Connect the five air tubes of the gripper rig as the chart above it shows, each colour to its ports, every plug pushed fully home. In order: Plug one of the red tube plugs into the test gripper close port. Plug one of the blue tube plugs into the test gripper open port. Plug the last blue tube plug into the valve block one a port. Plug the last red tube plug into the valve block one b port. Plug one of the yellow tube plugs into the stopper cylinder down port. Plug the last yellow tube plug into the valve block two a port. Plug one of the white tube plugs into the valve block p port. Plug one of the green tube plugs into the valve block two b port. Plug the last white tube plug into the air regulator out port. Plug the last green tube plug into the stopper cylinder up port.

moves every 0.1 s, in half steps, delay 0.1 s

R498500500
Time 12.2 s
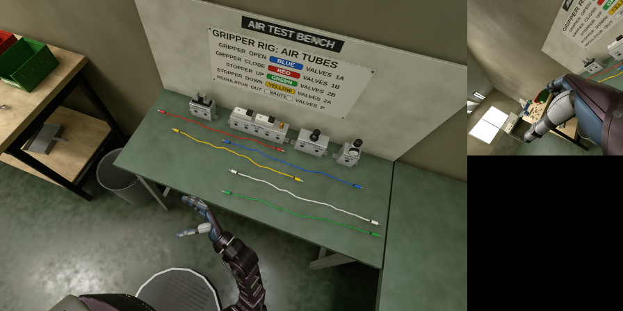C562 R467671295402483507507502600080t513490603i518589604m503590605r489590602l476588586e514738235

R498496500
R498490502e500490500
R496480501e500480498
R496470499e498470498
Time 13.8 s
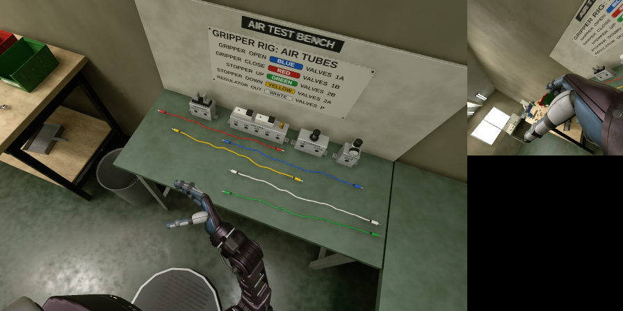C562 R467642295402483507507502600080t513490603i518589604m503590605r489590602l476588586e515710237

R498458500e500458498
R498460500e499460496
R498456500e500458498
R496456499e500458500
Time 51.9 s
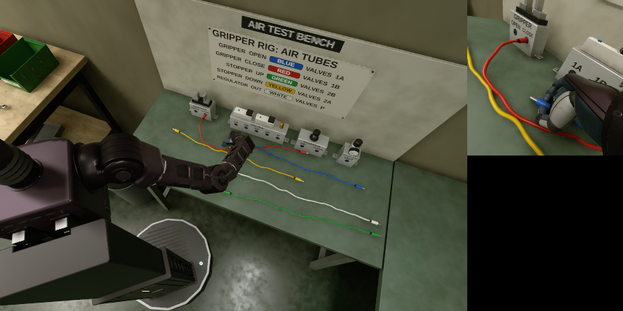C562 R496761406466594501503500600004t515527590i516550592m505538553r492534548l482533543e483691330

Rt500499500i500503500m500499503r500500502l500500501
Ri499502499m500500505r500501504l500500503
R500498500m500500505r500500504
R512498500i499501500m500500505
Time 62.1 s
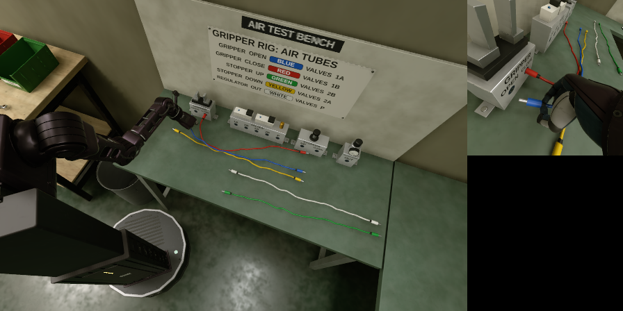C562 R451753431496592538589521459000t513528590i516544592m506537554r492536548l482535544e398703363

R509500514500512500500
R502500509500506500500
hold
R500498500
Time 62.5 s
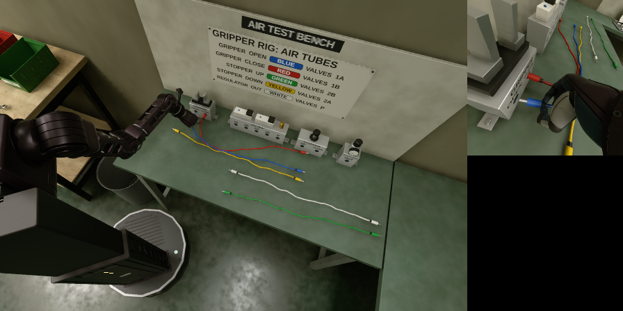C562 R453754433499592538585521452000t513528590i516544592m506537554r492536548l482535544e400701368

hold
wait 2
R498496500
hold
R498498502
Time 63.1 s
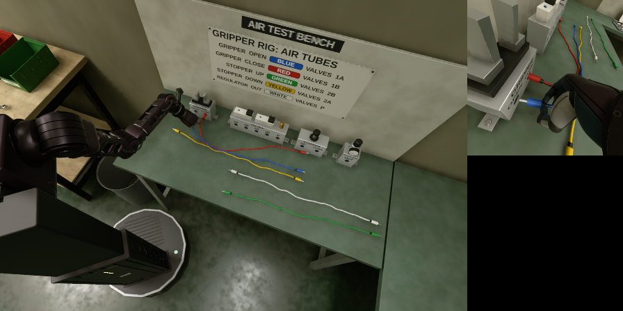C562 R453754434499592538585521452000t513528590i516544592m506537554r492536548l482535544e400700368

R499498504
R501498506
R501498506
R499498506
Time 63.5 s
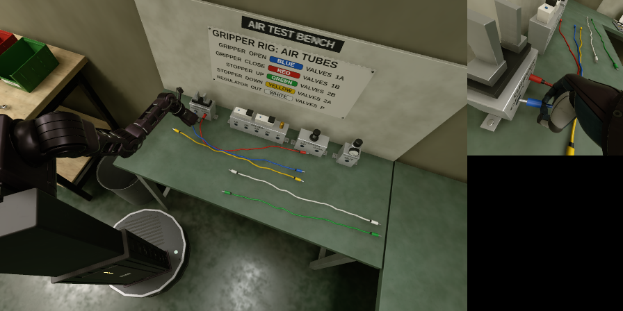C562 R453753435499592538585521452000t513528590i516544592m506537554r492536548l482535544e400700369

R497498506
R494498509i501494497
R494498509t503507497i502493496r500500499
R495496507t503508497i502492495l500500499
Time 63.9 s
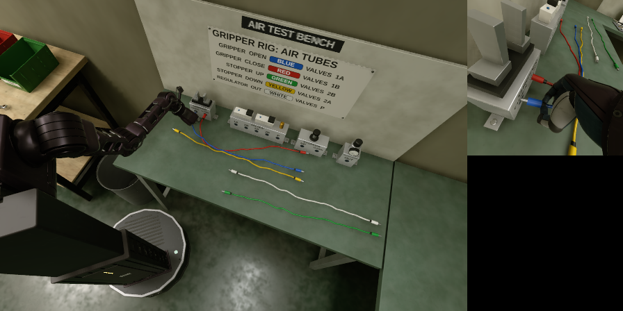C562 R453753436499592538585521452000t512529590i516545592m506537554r492536548l482535544e401699371

R497496506i501491495m500500499
R497498506500500498500t503509496i499490493
Rt502509496i498489493r499501499
R497498506
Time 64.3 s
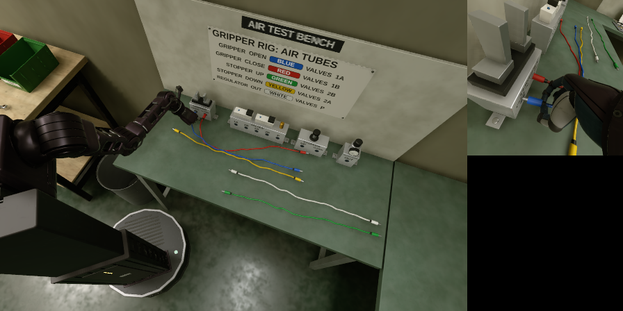C562 R452753436499592538585521452000t513530590i517545593m506537553r492536547l482535543e400699371

R499498504
Ri502489493
hold
R499498506t504512495i503487491
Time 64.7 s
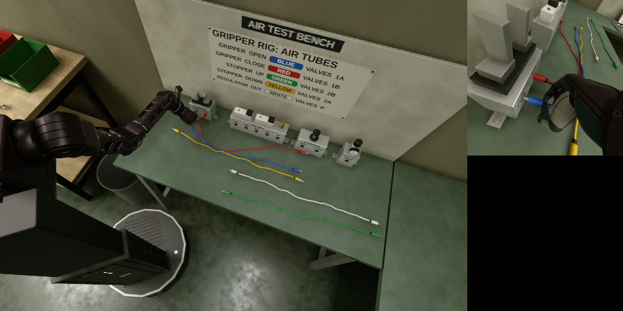C562 R452753436499592538585521452000t512530590i516545593m506537553r491536547l482535543e400699371

R498498510t504512494i503486490
R497498516
R499498516
R500496518500500500500
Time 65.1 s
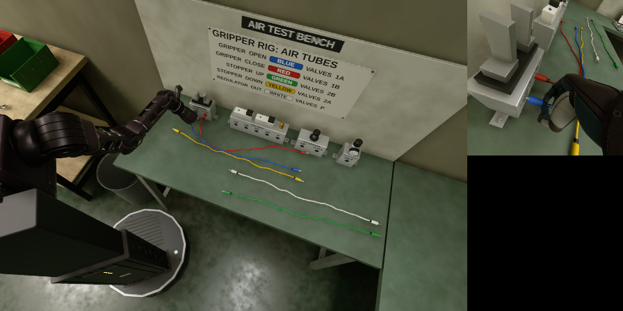C562 R452753438499593538585521451000t512530589i516545592m506537553r491536547l482535543e401698372

R502496519
R504498521
R504498523
R500498518
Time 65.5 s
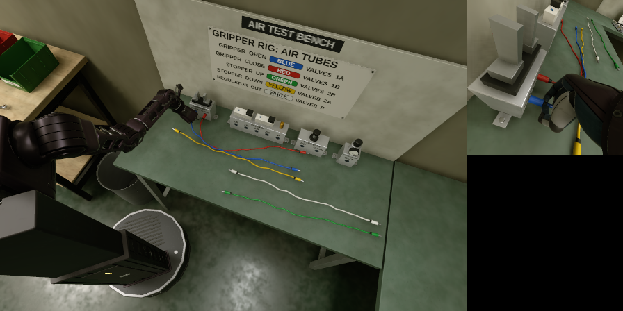C562 R452753439499593538585521451000t512531589i516545592m506537553r491536547l482535543e402697374

R500496518
R502496519
hold
R502496513
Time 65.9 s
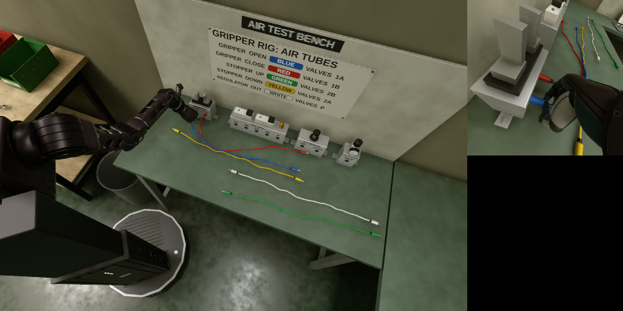C562 R453753439499593537585521451000t511531589i515546592m506537553r491536547l482535543e402696375

R500496502
R499498496
R496498491
R494498491
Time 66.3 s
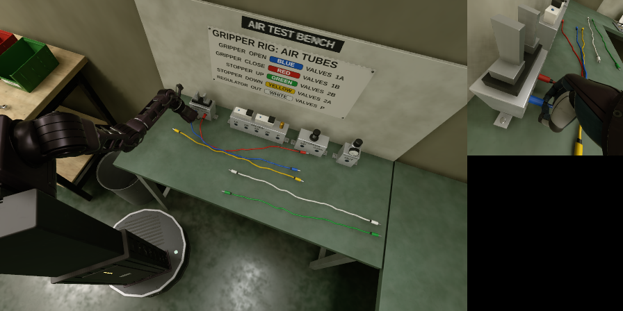C562 R453753439499593538585521451000t512531589i516545592m506537553r491536547l482535543e401698374

Rt504510496i503487492
R495498493t503511495i503486491
hold
hold
hold
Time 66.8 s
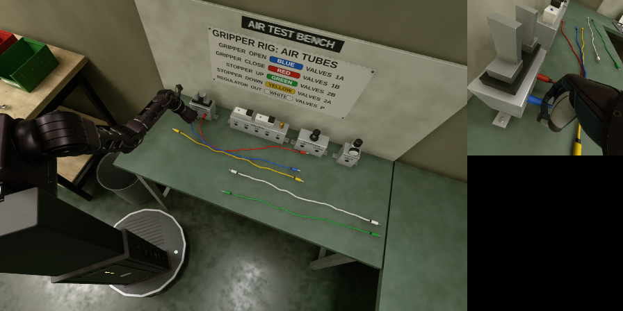C562 R452753438499593538585521451000t514530590i516545593m506537553r491536547l482535543e401698373

Rt502508496i502491493m500500502r500500501l500500501
Rt501500499i500501497m500499506r500499503l501498505
Rt501495501i499508499m499500507r501497506l501498504
Rt501494501i499509499m499500507r500498506l501499505
Ri499508500
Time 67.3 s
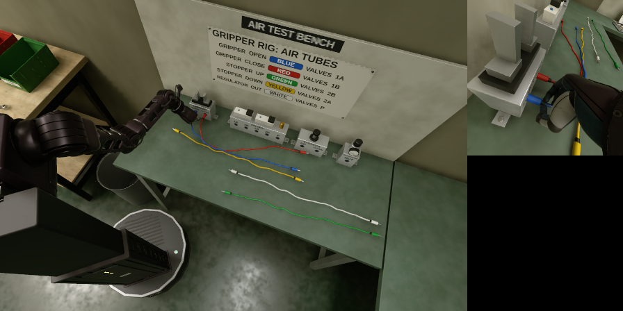C562 R452753438499593538585521451003t514528590i515550591m505537559r492534551l482533547e401698372

Ri500503500r500500503l500500502
Rt500499500m500500501l500500501
R501494496t500501500l500500501
R500474488t500501500
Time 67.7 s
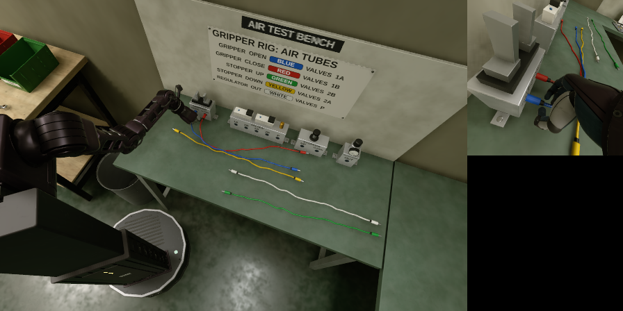C562 R452753438499593538585521451009t515524590i515555591m505537562r492534555l482533549e401698372

R501454476
R503444452e458512477
R506444428e439512476
R506450416e443510470
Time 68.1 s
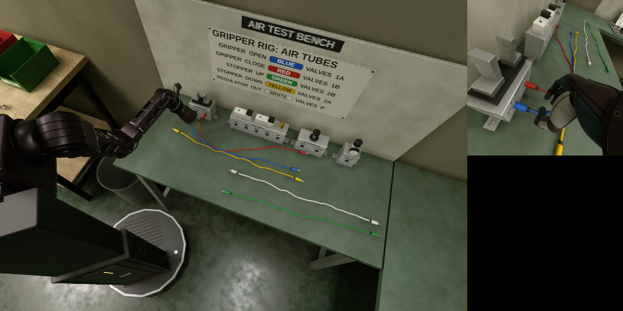C562 R453744430499592538585521452008t515525590i515555591m505537562r492534555l482533550e396700369

R507460420498502498500e454506477
R506476448e470502488
R502492480
hold
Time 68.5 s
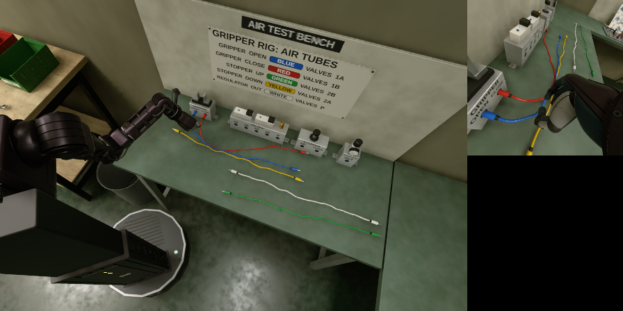C562 R455737417500592538585520451008t515525590i515555591m505537562r492534555l482533550e386702364

hold
R498498500
hold
R498498500
R498498502
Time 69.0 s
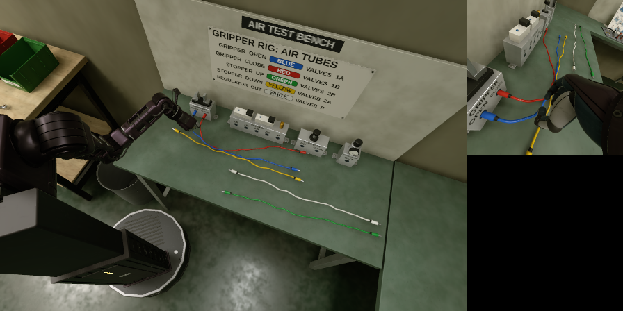C562 R455737417500593538585520451008t515525590i515555591m505537562r492534555l482533550e386702364

hold
R498498500
R498498498
hold
R503498496502502500500
R516494493502510498500e502494511
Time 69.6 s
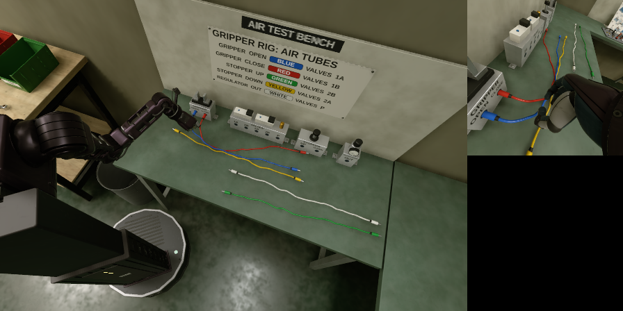C562 R455737417500593538585520451008t515525590i515555591m505537562r492534555l482533550e386702364

R540486481503528493500e505488527
R566478466504548489500e510480545
R582476447504562489500e515472558
R581480428504574489500e517460569
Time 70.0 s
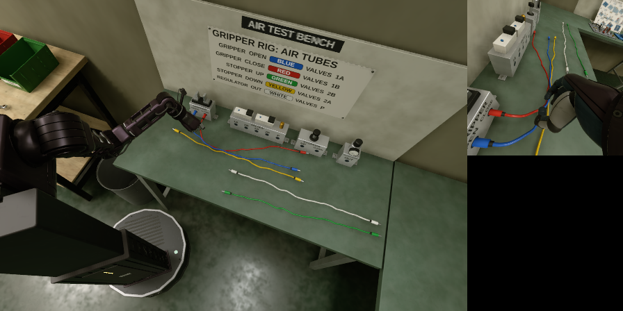C562 R463734414511591539574518436008t515525590i515555591m505537562r492534555l482533550e387699369

R570488414502584490500e520450577
R544498409499584494500e521442580
R515512411496580497500e522436576
R486522424493572503500e523432568
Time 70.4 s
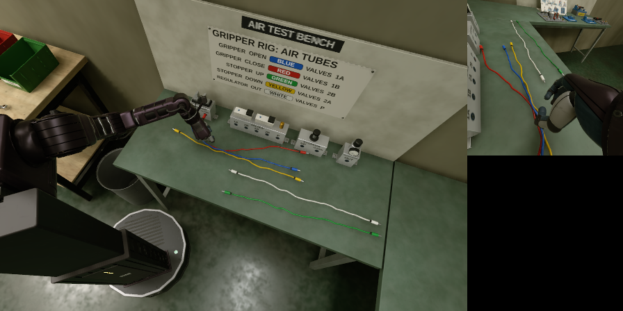C562 R479732396537589527529517406008t515525590i515555591m505537562r492534555l482533550e391690385

R464528442490562508500e523432560
R452530464492548511500e521436551
R450526482494534511500e519446538
R456520494496524509500e515460527
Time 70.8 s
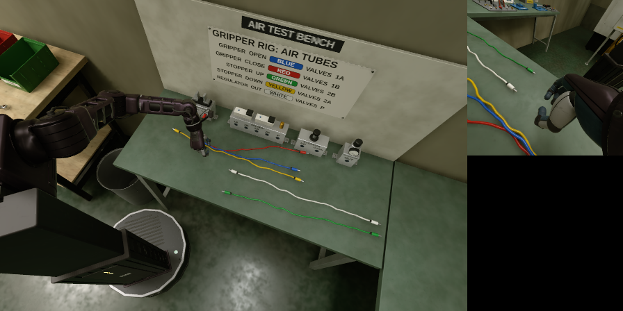C562 R474738383540592505484512402008t515525590i515555591m505537562r492534555l482533550e395676398

R470512496497514507500e511474516
R484504499497506504500e507488507
R494500499
hold
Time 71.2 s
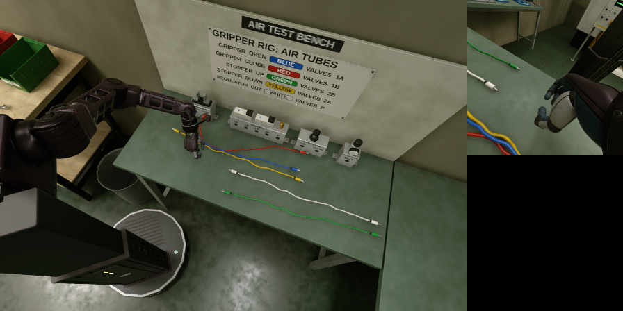C562 R467741382535594498472509404008t515525590i515555591m505537562r492534555l482533550e397670402

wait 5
R498500498
hold
hold
hold
B496495500
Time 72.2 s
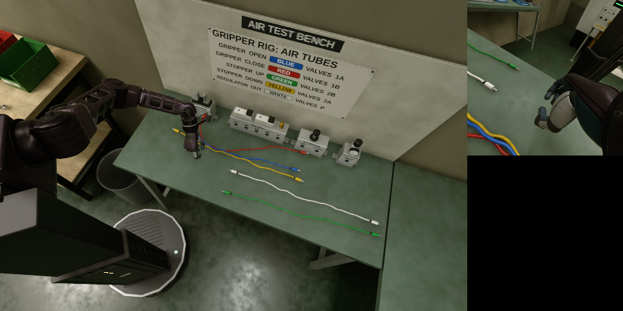C562 R467741382535594498472508404008t515525590i515555591m505537562r492534555l482533550e397670401

B488486500
B480477500
B478475500
B483480500
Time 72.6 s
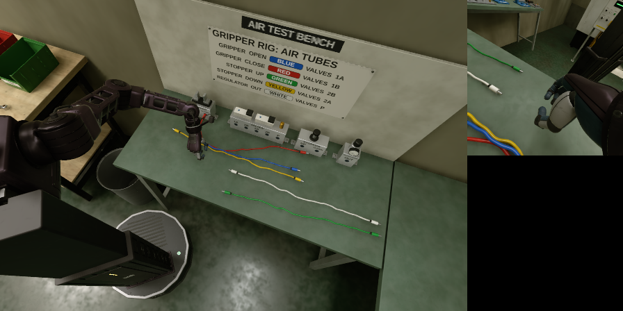C562 R473741380536593498472508404008t515525590i515555591m505537562r492534555l482533550e404670399

B493491500
B497493500
R485494505500500498500 B495487500
B491477500
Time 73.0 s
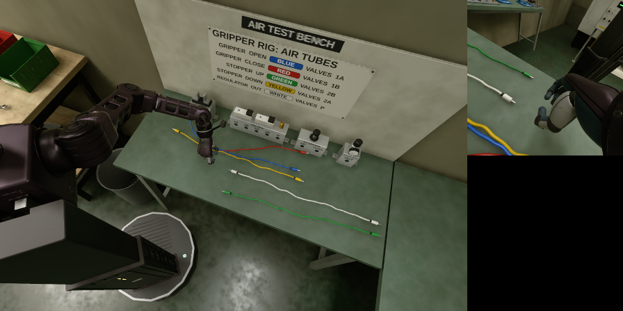C562 R481741376535594498472509404008t515525590i515555591m505537562r492534555l482533550e410670396

B488468500
R513504494 B485460500
B482455500
B480450501
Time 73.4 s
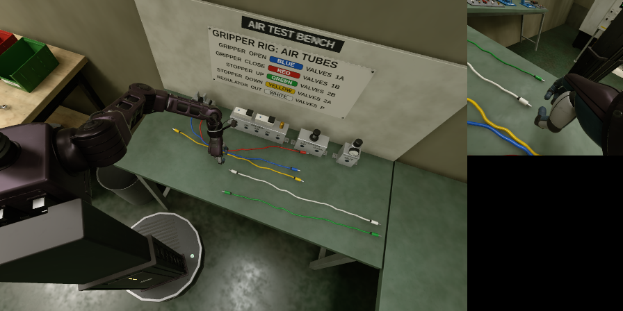C562 R496741376535594498472509404008t515525590i515555591m505537562r492534555l482533550e425670396

B479446501
B478443501
B478444500
B478445500
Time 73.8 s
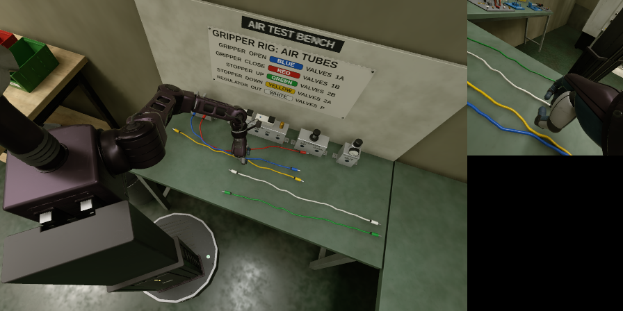C562 R520741375535594498472509404008t515525590i515555591m505537562r492534555l482533550e450670395

B479447500
B481451501
B483456501
B485462500
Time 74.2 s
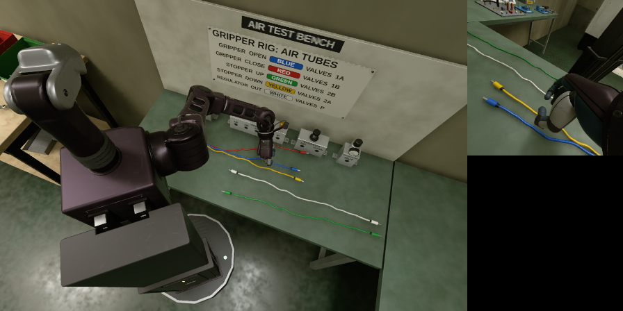C562 R545741374535594498472509404008t515525590i515555591m505537562r492534555l482533550e474670394

B488470500
B491478500
B495487500
hold
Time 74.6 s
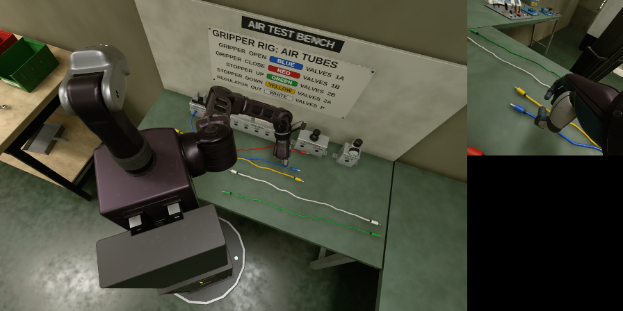C562 R561741373535594498472509404008t515525590i515555591m505537562r492534555l482533550e489669393

hold
R500510500 B500500500
R507522497
R511524496
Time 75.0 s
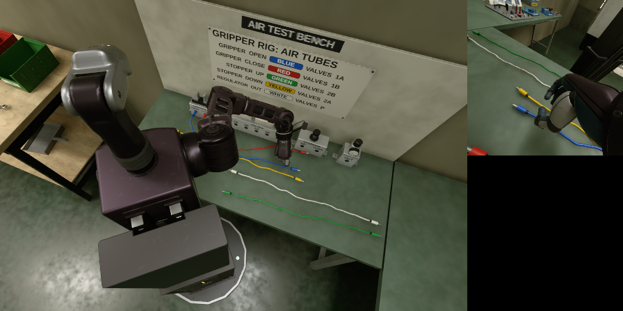C562 R561741374535594498472509404008t515525590i515555591m505537562r492534555l482533550e491670393

R507514497
R498506498
R496502497
hold
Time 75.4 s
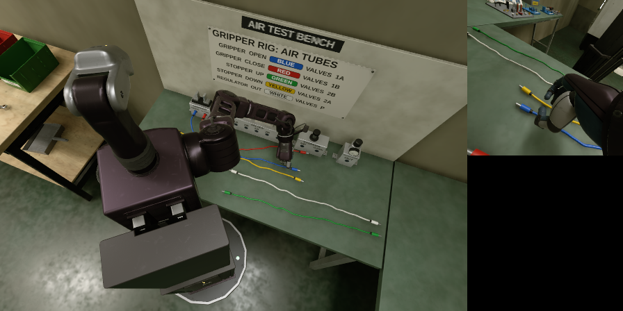C562 R563745373535594498472509404008t515525590i515555591m505537562r492534555l482533550e493672391

hold
hold
R511526494
R520550490
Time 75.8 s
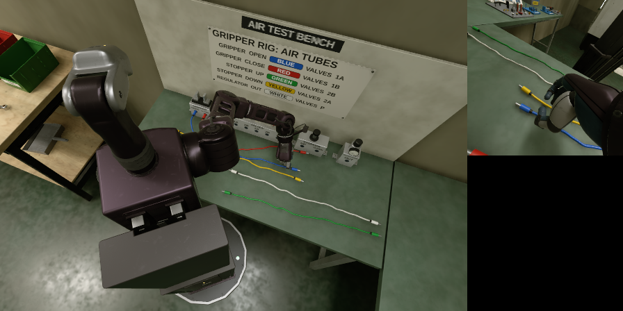C562 R563745373535594498472509404008t515525590i515555591m505537562r492534555l482533550e493673391

R516564491
R507564495
R501550496
R498534498
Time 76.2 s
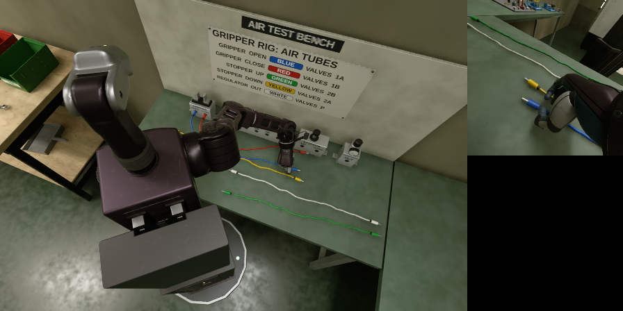C562 R566758372535594498472508404008t515525590i515555591m505537562r492534555l482533550e500681384

R498516500
R498506500
Ri499500501
hold
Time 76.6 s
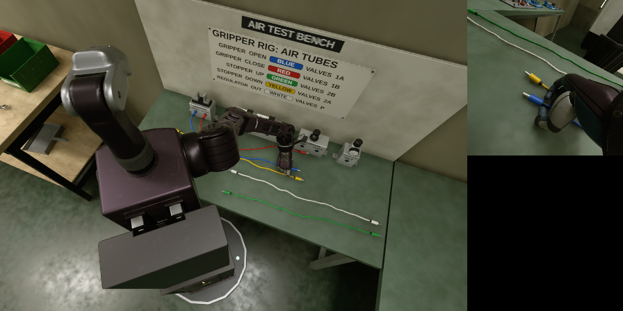C562 R566762372535594498472508404008t515525590i515554591m505537562r492534555l482533550e502683382

hold
hold
Rt500504500i500496501
hold
